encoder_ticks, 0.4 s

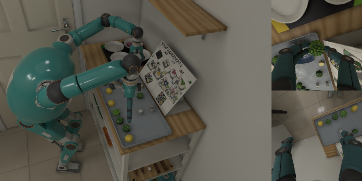R joints 7 141 37 64 -49 110 100, 469 -407 312, 0 0 -100, 0 100 0, 126, tips 0 -75 146, 12 74 147, -12 74 147. L joints 126 67 -79 91 -75 95 50, 555 194 102, 1 0 -100, 100 -5 1, 38, tips 0 28 145, 12 -27 146, -12 -28 147. Torso joints 353. Base. Camera 406 -1057 1039, 10 71 -69, 100 -7 7
2122,3651,2464,2775,1493,3300,3185,126,0,-75,146,12,74,147,-12,74,147,3481,2816,1148,3088,1192,3124,2615,38,0,28,145,12,-27,146,-12,-28,147,353,0,0,2048

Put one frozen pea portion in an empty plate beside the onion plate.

2123,3652,2465,2773,1493,3301,3185,126,0,-75,146,12,74,147,-12,74,147,3465,2900,1124,3004,1181,3134,2457,24,0,23,144,12,-23,145,-12,-23,145,353,0,0,2048
